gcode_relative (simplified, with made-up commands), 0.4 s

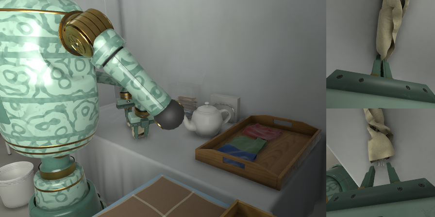R 362 -58 26, 13 32 -94, 91 -40 -1, 34. L 463 147 17, -2 -5 -100, -92 40 -1, 4. Base. Camera -332 -884 495, 68 66 -31, 69 -72 -5

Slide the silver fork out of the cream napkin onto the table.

T1 G91 G1 X6.2 Y10.9 Z0.0
T2 G91 G1 X0.0 Y0.0 Z0.0 A0.0 B0.0 C0.0 S4.4
